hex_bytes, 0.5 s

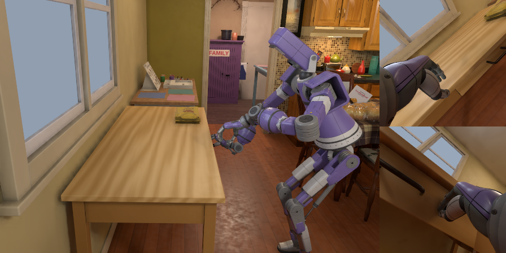R 128 751 2000, -93 37 1, -37 -93 1, 0, tips 14 40 123, 22 50 124, 4 52 125, -12 51 121. L 206 566 1566, -25 97 8, 92 26 -28, 30, tips 15 -24 124, 21 -70 125, 4 -70 125, -13 -70 122. Base. Camera 1450, 1 30 95, 100 -2 0

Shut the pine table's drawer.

8048198358047E9808FFF800800800800800800800800800800800800800800800800800800AE5800800800800800800800800800800800800800800800
